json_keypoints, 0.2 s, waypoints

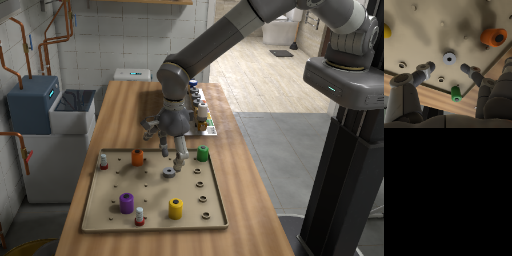R 655 44 71, 1 -1 -100, 23 -97 2, 61, tips 0 -43 176, 30 125 157, 0 41 178, -30 124 157. Base. Camera 891 944 677, -28 -84 -47, -96 28 6
{"arm": {"points": [653.9, 45.8, 191.0, 645.9, 83.4, 70.4, 664.1, 5.0, 71.6], "thumb": [0.0, -43.0, 175.6], "index": [30.3, 124.8, 156.7], "middle": [0.0, 40.8, 177.9], "ring": [-30.3, 124.4, 157.1]}, "base": [0.0, 0.0, 0.000]}

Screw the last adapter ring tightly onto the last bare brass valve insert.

{"arm": {"points": [657.4, 41.7, 172.8, 649.8, 79.8, 52.2, 666.5, -0.1, 53.5], "thumb": [0.0, -43.5, 175.6], "index": [30.3, 124.8, 156.6], "middle": [0.0, 41.5, 177.9], "ring": [-30.3, 123.7, 157.7]}, "base": [-0.1, 0.0, 0.000]}
